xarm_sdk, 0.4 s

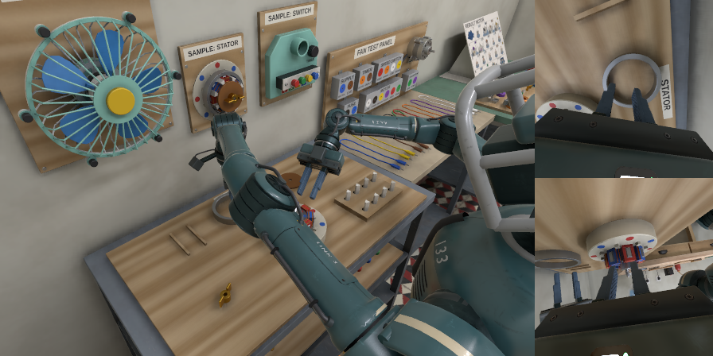R 483 -65 95, -25 77 -58, -95 -30 1, 24. L 620 67 69, -1 0 -100, 86 -50 -1, 30. Base. Camera 39 463 642, 60 -54 -59, -67 -74 -1
right.set_servo_cartesian([483.2, -65.3, 95.5, 179.3, 54.4, -72.8])
right.set_gripper_position(187)
left.set_servo_cartesian([619.8, 67.0, 69.2, -179.7, 0.2, 59.8])
left.set_gripper_position(233)
base.move(0.0, 0.0, 0.0)

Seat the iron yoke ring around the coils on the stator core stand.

right.set_servo_cartesian([483.7, -64.1, 94.5, 179.2, 55.0, -72.9])
left.set_servo_cartesian([620.3, 66.7, 67.4, -180.1, -0.1, 59.9])
base.move(0.1, 0.0, 0.0)
